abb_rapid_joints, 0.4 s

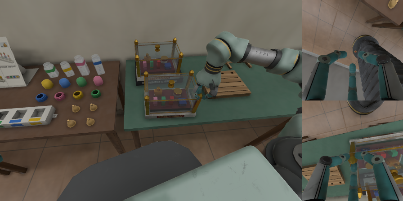R joints 74 73 -75 120 -131 113 156, 385 -379 173, 0 0 -100, 84 55 -1, 18, tips 0 -17 145, 16 5 145, -12 12 145. L joints 123 78 -108 138 -114 116 -27, 299 344 273, 0 0 -100, 67 -74 0, 34, tips 0 25 146, 21 -13 147, -22 -13 147. Torso joints 408. Base. Camera 93 -27 637, 58 -21 -79, -34 -94 0
T_ROB_R: MoveAbsJ [73.9,73.1,-74.9,120.2,-131.3,112.7,156.2], vmax, fine, tool0;
T_ROB_R: g_MoveTo 17.8;
T_ROB_R: Set_thumb [0.0,-16.6,145.1];
T_ROB_R: Set_index [16.3,5.2,145.1];
T_ROB_R: Set_middle [-12.4,11.6,145.4];
T_ROB_L: MoveAbsJ [122.9,78.2,-108.4,138.3,-113.8,115.5,-26.5], vmax, fine, tool0;
T_ROB_L: g_MoveTo 34.2;
T_ROB_L: Set_thumb [0.0,25.2,146.3];
T_ROB_L: Set_index [21.5,-12.6,146.8];
T_ROB_L: Set_middle [-21.8,-12.9,146.7];
Set_torso [408.2];
Set_base [0.0,0.0,0.0];

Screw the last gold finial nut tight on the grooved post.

T_ROB_R: MoveAbsJ [72.8,73.1,-73.4,120.4,-131.2,113.0,164.0], vmax, fine, tool0;
T_ROB_R: g_MoveTo 3.3;
T_ROB_R: Set_thumb [0.0,3.1,134.1];
T_ROB_R: Set_index [-10.8,-2.6,128.1];
T_ROB_R: Set_middle [8.0,-11.1,127.4];
T_ROB_L: MoveAbsJ [122.9,78.3,-108.4,138.3,-113.9,115.5,-26.6], vmax, fine, tool0;
T_ROB_L: Set_thumb [0.0,25.3,146.2];
T_ROB_L: Set_index [21.4,-12.6,146.9];
T_ROB_L: Set_middle [-21.7,-12.9,146.7];
Set_base [0.0,0.3,0.0];
